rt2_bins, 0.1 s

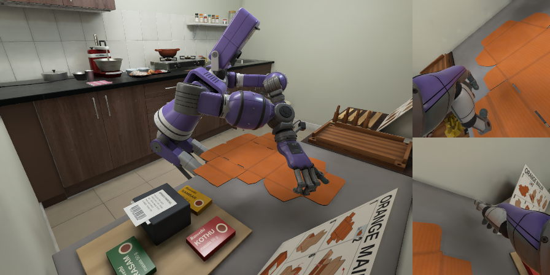R 521 -525 833, 7 -13 -99, 47 -87 15, 0, tips 64 96 80, 23 81 105, 4 84 111, -13 78 106. L 470 -86 830, -10 7 -99, -86 50 12, 30, tips 16 -16 107, 16 -79 108, 6 -44 74, -10 -40 66. Base. Camera 418 -1092 1238, -28 86 -43, 95 31 0

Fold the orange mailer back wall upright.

0 128 128 128 128 128 128 255 128 128 128 128 128 128 128 128 128 128 128 128 128 128 128 128 128 128 175 128 128 128 128 128 128 128 128 128 128 128 128 117 118 136
